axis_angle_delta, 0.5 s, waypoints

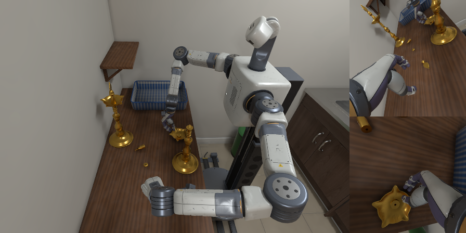R 416 -141 837, -45 27 -85, 73 -44 -53, 18, tips 15 30 125, 24 63 125, 6 63 125, -10 40 66, -21 39 59. L 499 404 996, 2 -4 -100, -32 94 -4, 62, tips 15 -8 124, 24 -85 126, 6 -86 125, -10 -40 66, -22 -39 59. Base. Camera 476 770 1721, -6 -76 -64, -100 5 4

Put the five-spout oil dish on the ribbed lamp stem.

right position: -0.8 0.5 -1.5; rotation: -0.17 -0.33 -0.93 0.1; gripper: 1.8; thumb: 0.0 0.0 0.0; index: 0.0 -0.1 0.0; middle: 0.0 0.1 0.0; ring: 0.0 0.0 0.0; little: 0.0 0.0 0.0
left position: 0.0 0.0 0.0; gripper: 6.2; thumb: 0.0 0.0 0.0; index: 0.0 0.0 0.0; middle: 0.0 0.0 0.0; ring: 0.0 0.0 0.0; little: 0.0 0.0 0.0
base: 0.0 0.0 0.0
